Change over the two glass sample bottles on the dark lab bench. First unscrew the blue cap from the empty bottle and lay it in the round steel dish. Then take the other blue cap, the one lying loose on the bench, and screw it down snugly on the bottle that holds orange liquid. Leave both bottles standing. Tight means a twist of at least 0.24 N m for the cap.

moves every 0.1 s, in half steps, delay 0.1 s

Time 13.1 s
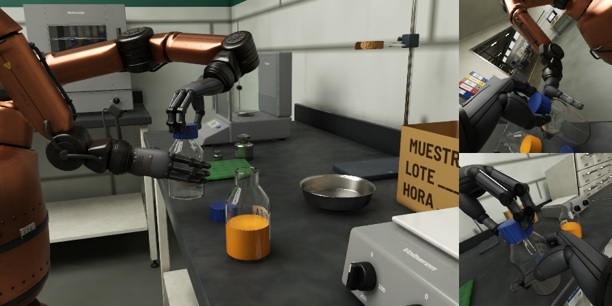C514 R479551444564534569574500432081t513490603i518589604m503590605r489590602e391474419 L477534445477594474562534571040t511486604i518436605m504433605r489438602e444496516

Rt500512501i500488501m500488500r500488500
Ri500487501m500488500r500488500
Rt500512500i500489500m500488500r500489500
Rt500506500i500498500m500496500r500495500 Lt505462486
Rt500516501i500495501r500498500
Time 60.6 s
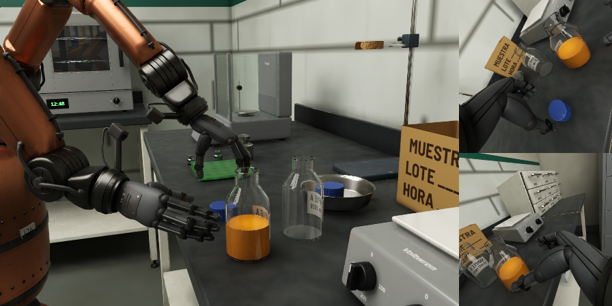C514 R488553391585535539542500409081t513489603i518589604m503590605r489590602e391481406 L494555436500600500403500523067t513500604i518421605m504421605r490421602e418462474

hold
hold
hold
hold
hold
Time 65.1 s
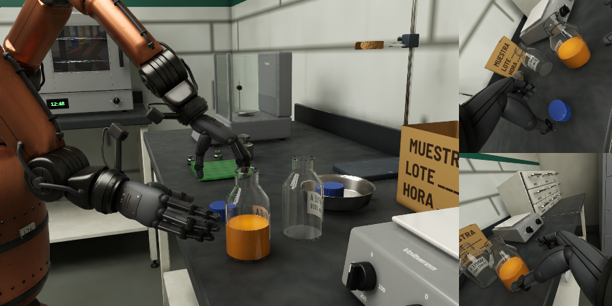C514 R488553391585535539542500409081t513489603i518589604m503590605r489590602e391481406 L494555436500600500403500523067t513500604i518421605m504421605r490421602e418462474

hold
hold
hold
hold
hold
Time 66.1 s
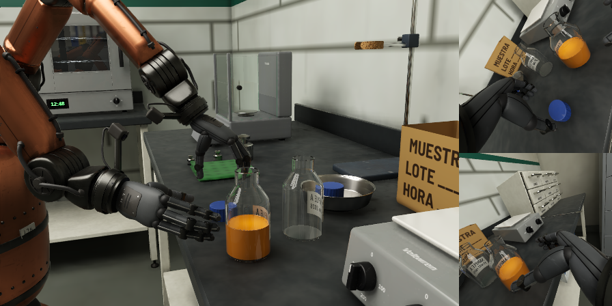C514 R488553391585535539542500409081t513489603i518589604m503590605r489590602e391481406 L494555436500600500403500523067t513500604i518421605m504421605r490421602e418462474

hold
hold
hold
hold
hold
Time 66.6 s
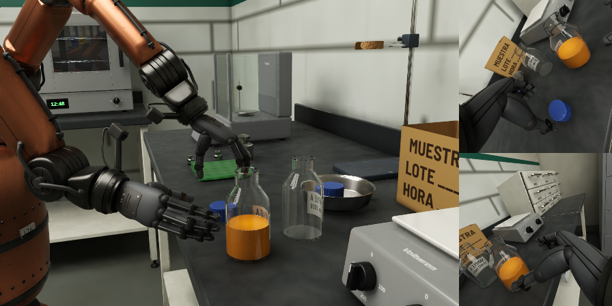C514 R488553391585535539542500409081t513489603i518589604m503590605r489590602e391481406 L494555436500600500403500523067t513500604i518421605m504421605r490421602e418462474

hold
hold
hold
hold
hold
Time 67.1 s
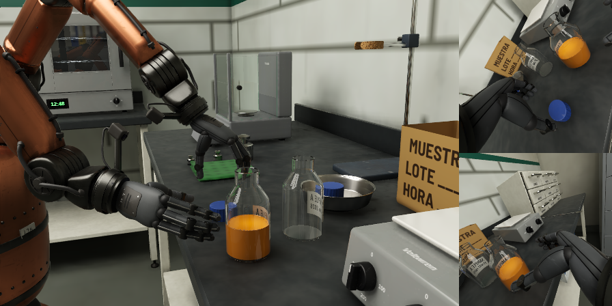C514 R488553391585535539542500409081t513489603i518589604m503590605r489590602e391481406 L494555436500600500403500523067t513500604i518421605m504421605r490421602e418462474

hold
hold
hold
hold
hold
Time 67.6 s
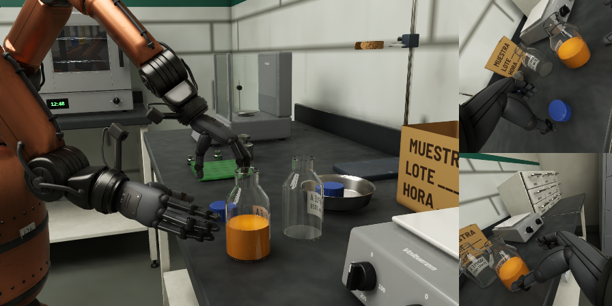C514 R488553391585535539542500409081t513489603i518589604m503590605r489590602e391481406 L494555436500600500403500523067t513500604i518421605m504421605r490421602e418462474

hold
hold
hold
hold
hold
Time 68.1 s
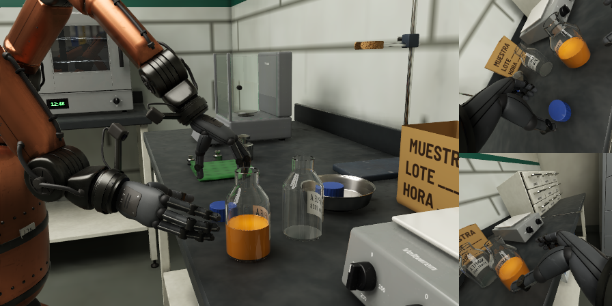C514 R488553391585535539542500409081t513489603i518589604m503590605r489590602e391481406 L494555436500600500403500523067t513500604i518421605m504421605r490421602e418462474

hold
hold
hold
hold
hold
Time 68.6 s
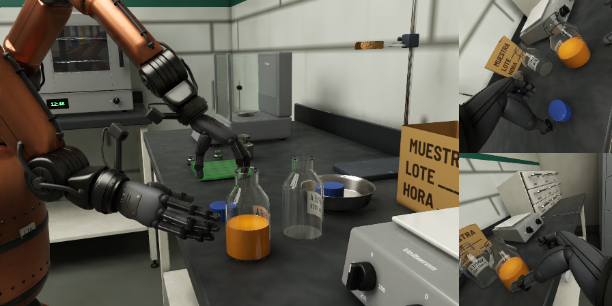C514 R488553391585535539542500409081t513489603i518589604m503590605r489590602e391481406 L494555436500600500403500523067t513500604i518421605m504421605r490421602e418462474

hold
hold
hold
hold
hold
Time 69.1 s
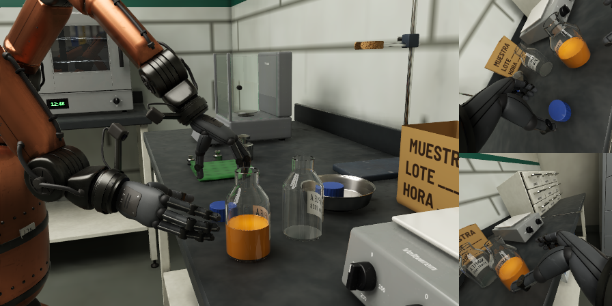C514 R488553391585535539542500409081t513489603i518589604m503590605r489590602e391481406 L494555436500600500403500523067t513500604i518421605m504421605r490421602e418462474

hold
hold
hold
hold
hold
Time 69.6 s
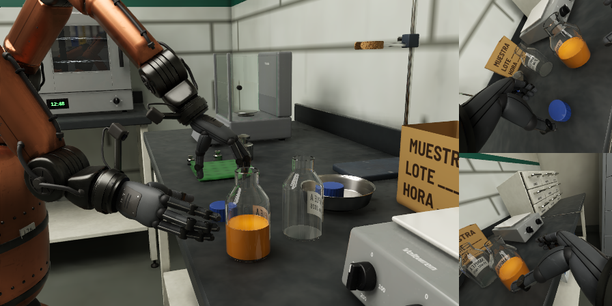C514 R488553391585535539542500409081t513489603i518589604m503590605r489590602e391481406 L494555436500600500403500523067t513500604i518421605m504421605r490421602e418462474

hold
hold
hold
hold
hold
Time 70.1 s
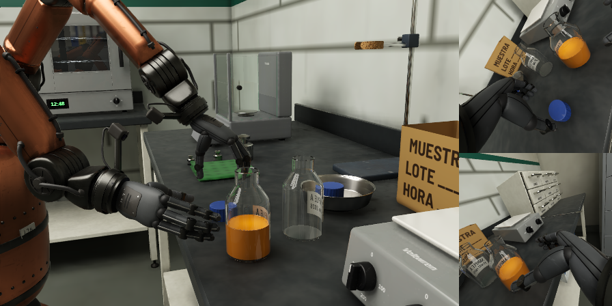C514 R488553391585535539542500409081t513489603i518589604m503590605r489590602e391481406 L494555436500600500403500523067t513500604i518421605m504421605r490421602e418462474

hold
hold
hold
hold
hold
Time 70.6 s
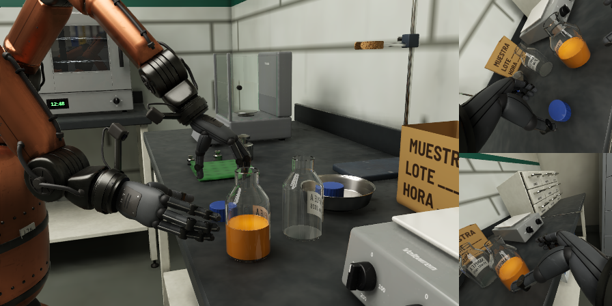C514 R488553391585535539542500409081t513489603i518589604m503590605r489590602e391481406 L494555436500600500403500523067t513500604i518421605m504421605r490421602e418462474

hold
hold
hold
hold
hold
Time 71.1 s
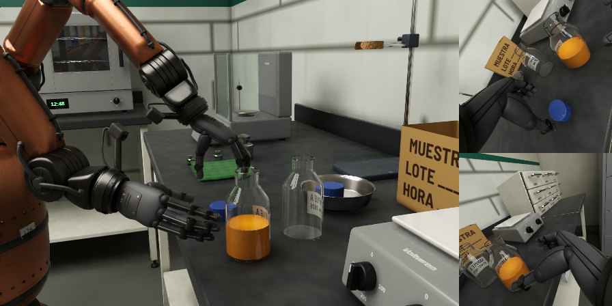C514 R488553391585535539542500409081t513489603i518589604m503590605r489590602e391481406 L494555436500600500403500523067t513500604i518421605m504421605r490421602e418462474

hold
hold
hold
hold
hold
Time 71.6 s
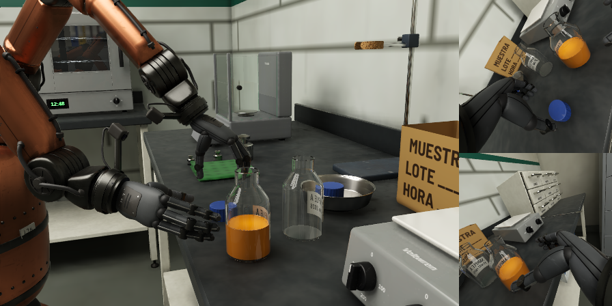C514 R488553391585535539542500409081t513489603i518589604m503590605r489590602e391481406 L494555436500600500403500523067t513500604i518421605m504421605r490421602e418462474

hold
hold
hold
hold
hold
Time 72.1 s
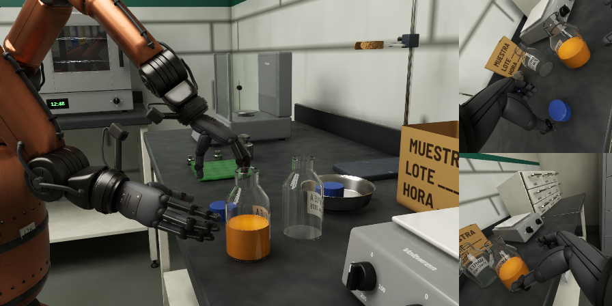C514 R488553391585535539542500409081t513489603i518589604m503590605r489590602e391481406 L494555436500600500403500523067t513500604i518421605m504421605r490421602e418462474

hold
hold
hold
hold
hold
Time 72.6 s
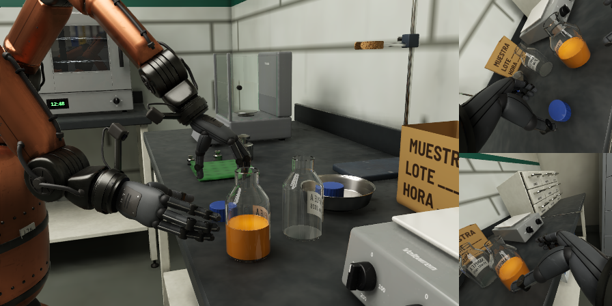C514 R488553391585535539542500409081t513489603i518589604m503590605r489590602e391481406 L494555436500600500403500523067t513500604i518421605m504421605r490421602e418462474

hold
hold
hold
hold
hold
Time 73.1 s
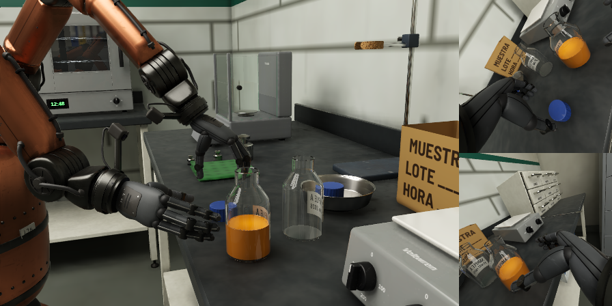C514 R488553391585535539542500409081t513489603i518589604m503590605r489590602e391481406 L494555436500600500403500523067t513500604i518421605m504421605r490421602e418462474

hold
hold
hold
hold
hold
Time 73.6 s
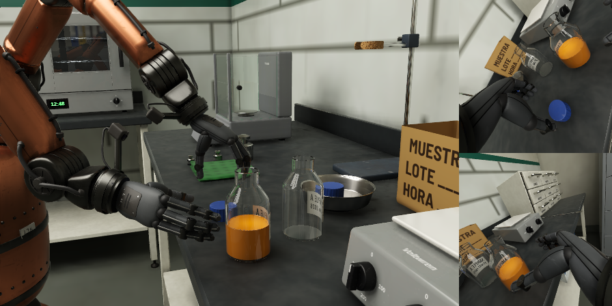C514 R488553391585535539542500409081t513489603i518589604m503590605r489590602e391481406 L494555436500600500403500523067t513500604i518421605m504421605r490421602e418462474

R515506510 L500514500
R533512520 L500532500
R546518526 L500546500
R548518526 L500552500
R546518524 L500548498
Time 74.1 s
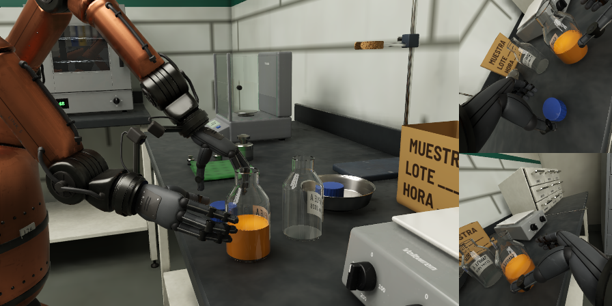C514 R495556395585535539542500409081t513489603i518589604m503590605r489590602e394486408 L494562436500600500403500523067t513500604i518421605m504421605r490421602e418465471

R541516521 L500542500
R534512516 L500532500
R524508513 L500522500
R513504506 L500512500
hold
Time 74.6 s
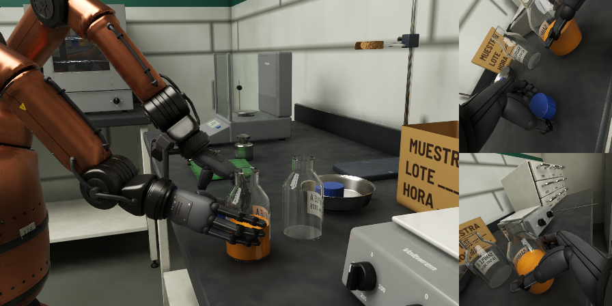C514 R504560400585535539542500409081t513489603i517589604m503590605r489590602e398495413 L494572435500600501403500523067t513500604i518421605m504421605r490421602e420472465

hold
R498498500
hold
hold
hold
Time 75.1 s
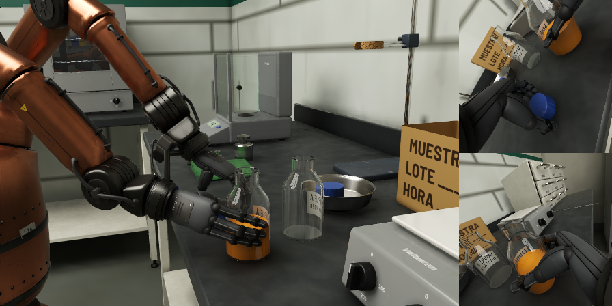C514 R505560400585535539542500409081t513489603i517589604m503590605r489590602e398496413 L494572435500600500403500523067t513500604i518421605m504421605r490421602e420472465

hold
hold
hold
hold
hold
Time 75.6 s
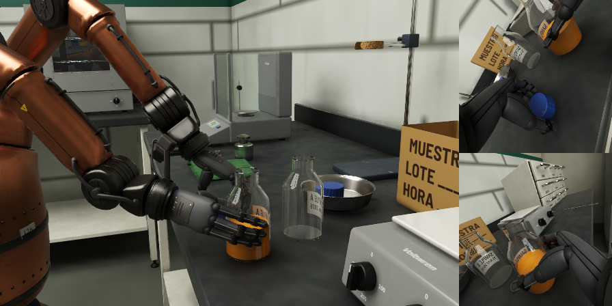C514 R505560400585535539542500409081t513489603i518589604m503590605r489590602e398496413 L494572435500600500403500523067t513500604i518421605m504421605r490421602e420472465

hold
hold
hold
hold
hold
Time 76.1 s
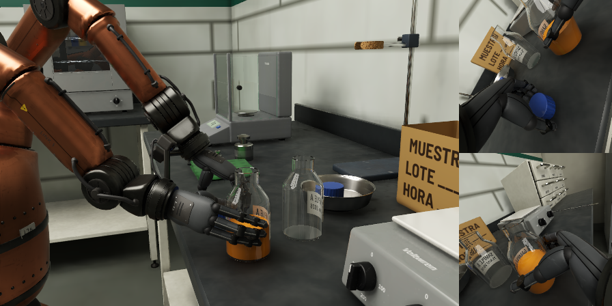C514 R505560400585535539542500409081t513489603i518589604m503590605r489590602e398496413 L494572435500600500403500523067t513500604i518421605m504421605r490421602e420472465

hold
hold
hold
hold
hold
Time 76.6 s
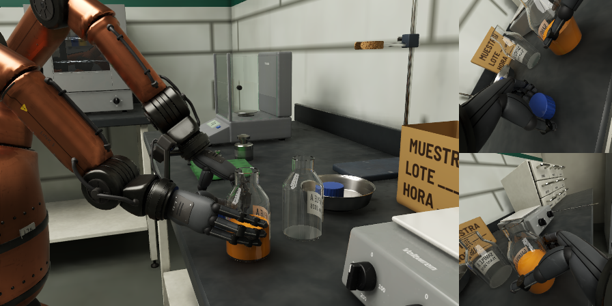C514 R505560400585535539542500409081t513489603i518589604m503590605r489590602e398496413 L494572435500600500403500523067t513500604i518421605m504421605r490421602e420472465

hold
hold
hold
hold
hold
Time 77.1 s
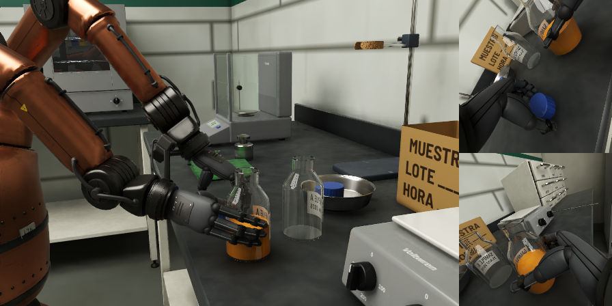C514 R505560400585535539542500409081t513489603i518589604m503590605r489590602e398496413 L494572435500600500403500523067t513500604i518421605m504421605r490421602e420472465

hold
hold
hold
hold
hold
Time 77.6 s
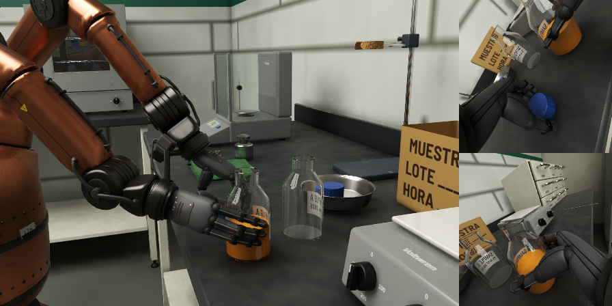C514 R505560400585535539542500409081t513489603i518589604m503590605r489590602e398496413 L494572435500600500403500523067t513500604i518421605m504421605r490421602e420472465

hold
hold
hold
hold
hold
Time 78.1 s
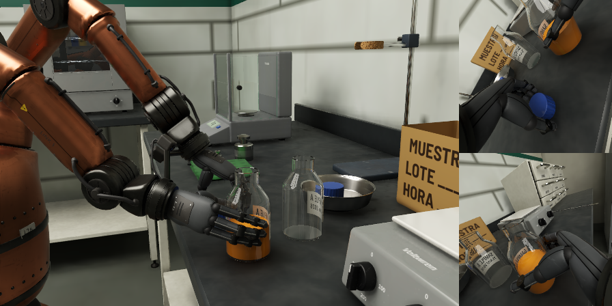C514 R505560400585535539542500409081t513489603i518589604m503590605r489590602e398496413 L494572435500600500403500523067t513500604i518421605m504421605r490421602e420472465

hold
hold
hold
hold
hold
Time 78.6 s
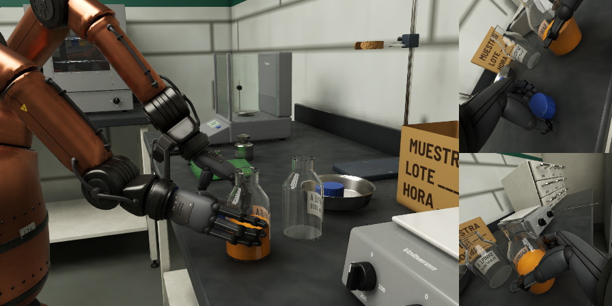C514 R505560400585535539542500409081t513489603i518589604m503590605r489590602e398496413 L494572435500600500403500523067t513500604i518421605m504421605r490421602e420472465

hold
hold
hold
hold
hold
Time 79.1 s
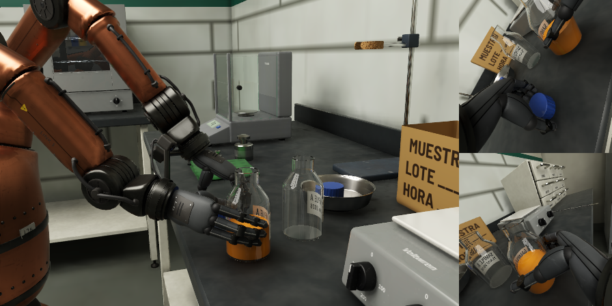C514 R505560400585535539542500409081t513489603i518589604m503590605r489590602e398496413 L494572435500600500403500523067t513500604i518421605m504421605r490421602e420472465

hold
hold
hold
hold
hold
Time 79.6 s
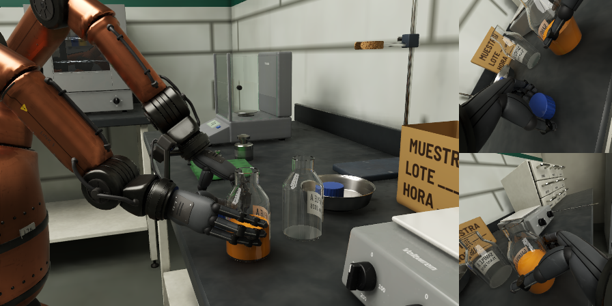C514 R505560400585535539542500409081t513489603i518589604m503590605r489590602e398496413 L494572435500600500403500523067t513500604i518421605m504421605r490421602e420472465

hold
hold
hold
hold
hold
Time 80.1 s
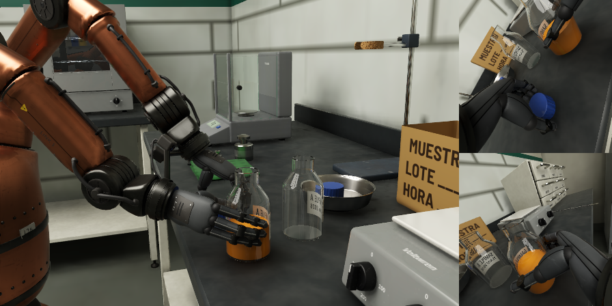C514 R505560400585535539542500409081t513489603i518589604m503590605r489590602e398496413 L494572435500600500403500523067t513500604i518421605m504421605r490421602e420472465

hold
hold
hold
hold
hold
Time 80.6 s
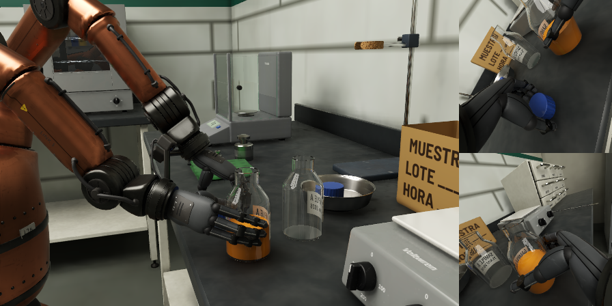C514 R505560400585535539542500409081t513489603i518589604m503590605r489590602e398496413 L494572435500600500403500523067t513500604i518421605m504421605r490421602e420472465

hold
hold
hold
hold
hold
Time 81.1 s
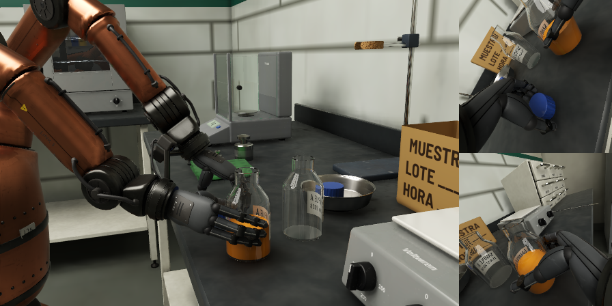C514 R505560400585535539542500409081t513489603i518589604m503590605r489590602e398496413 L494572435500600500403500523067t513500604i518421605m504421605r490421602e420472465

hold
hold
hold
hold
hold
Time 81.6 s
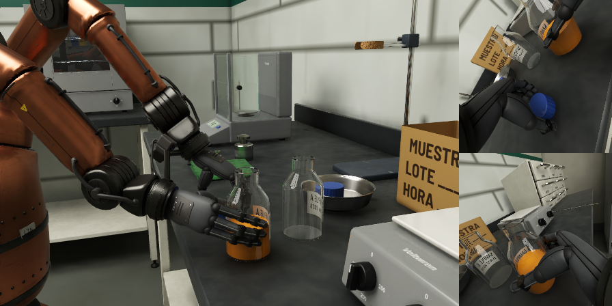C514 R505560400585535539542500409081t513489603i518589604m503590605r489590602e398496413 L494572435500600500403500523067t513500604i518421605m504421605r490421602e420472465

hold
hold
hold
hold
hold
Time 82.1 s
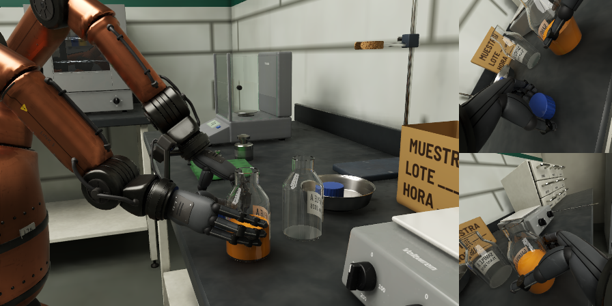C514 R505560400585535539542500409081t513489603i518589604m503590605r489590602e398496413 L494572435500600500403500523067t513500604i518421605m504421605r490421602e420472465

Rt500504501i500497501m500498500r500497500 Lt500498500i500502500m500503500r500502500
Rt500517501i500486501m500488500r500488500 Lt500488500i500512500m500512500r500512500
Ri500486501r500488500 Lt500488500m500512500
Rt500513500i500489500m500489500r500488500 Lt500489500i500511500m500512500r500512500
Rt500499500i500504500m500492500r500489500 Lt500490500i500505500m500505500r500505500
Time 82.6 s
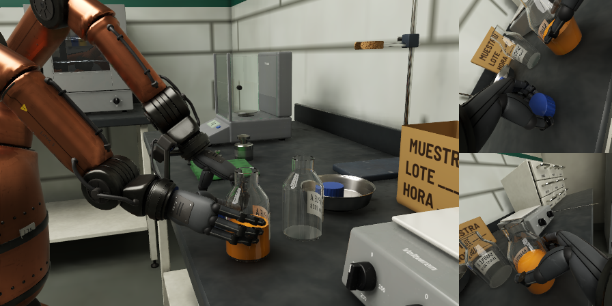C514 R505560400585535539542500409066t513501604i517579605m503580605r490579602e398496413 L494572435500600500403500523046t513490605i518432605m504432605r490431602e420472465

Rt500513501i500494501m500497500r500498500 Lt500501500i500505500m500505500r500505500
Rt501530498i500484501m500494500r500497500 Lt500492499i500505499m500502499r500505500
Rt503547490i500475498m500491499r500496500 Lt502477494i500514497m500507498
Rm500489499r500494500 Lt503461487i499520495m500510497
Rm500488499 Lt504461486i499521494m500511497
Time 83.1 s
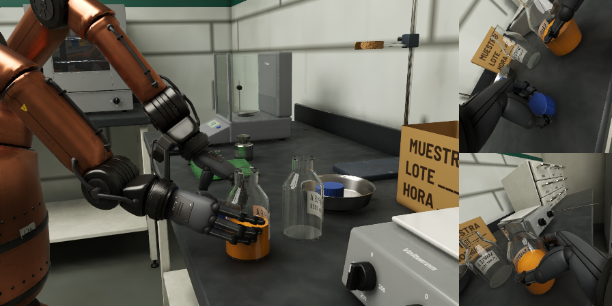C514 R505560400585535539542500409063t513503605i518577606m503579605r489577602e398496413 L494572435500600500403500523039t513487604i518436605m503435605r490439602e420472465

Ri499477499 Lt504461485i499525493m500515496r500503500
hold
Lt503463486i499524493
L498498500t502467489i499522495m501514497r500505499
L497482504500498500500t502471491i500519495m501512497
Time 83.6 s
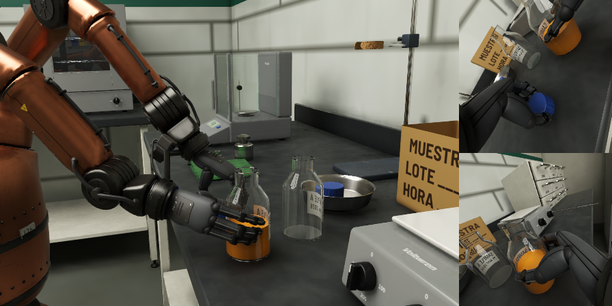C514 R505560400585535539542500409062t513503605i517578605m503579605r489577602e398496413 L494572435500600500403500523038t513486604i517435605m502435605r490441602e420472465

L493460511500496500500t501474493i500517497
L490436515500492500500t501476494i500516497m501510498r500502499
L486420518500486500500t500478495i499514497
R499492504 L484410516500472500500t500480495i499513497m501508498r500501500e463444523
R495484511500498500500t501543490i500476499m501487499r501493500 L483404512500456500500t500480496
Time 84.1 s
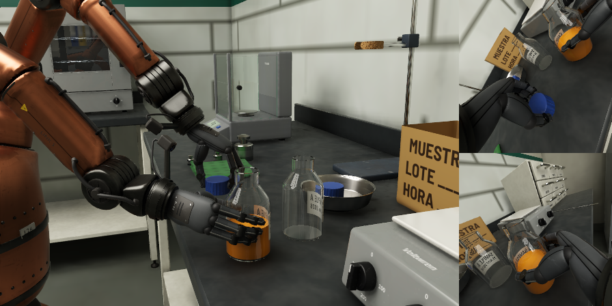C514 R505560400585535539542500409062t513503605i517578605m503579605r489577602e398496413 L492557439500600500401500514039t513487604i518436605m503435605r489442602e415463469

R488478528500494500500 L483404510500446500500t500478495
R478476545500488498500 L483404510500442500500t501471492i500516496m501510497r500502499
R470482561500484500500 L482418515500442500500t502467490i500519495m501511497
R469490569500482500500e494468513 L482438515500442500500t503465489i500520495m501512497
R467496573500482500500 L485462512502442500500m500512497r501503499
